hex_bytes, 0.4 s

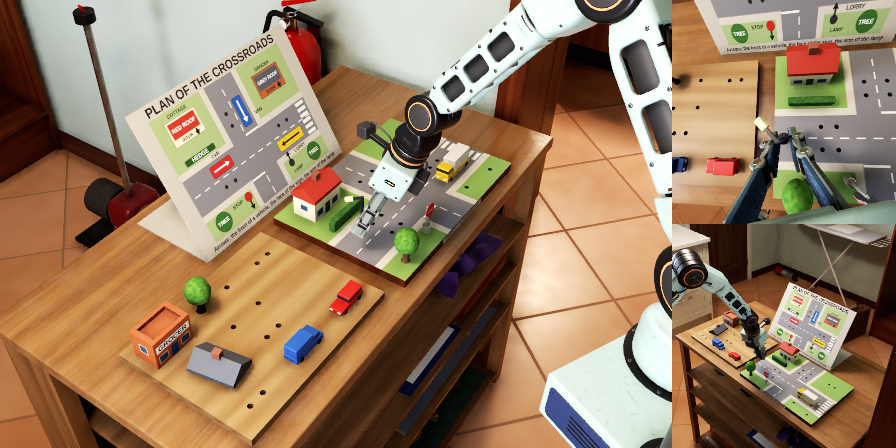R 35 903 1031, -37 92 14, 37 1 93, 16. Camera 985, -1 66 75, 100 2 0

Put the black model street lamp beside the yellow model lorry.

5FFC1E71B6C6800B05FF2
